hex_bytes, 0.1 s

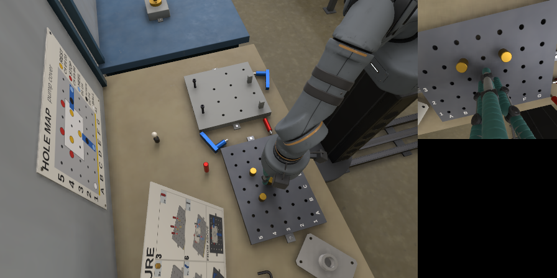R 153 701 237, 0 100 1, -71 -1 71, 18. Base. Camera 1606, -4 88 47, 100 4 0

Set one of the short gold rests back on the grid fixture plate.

800800800800800800FC1800800800
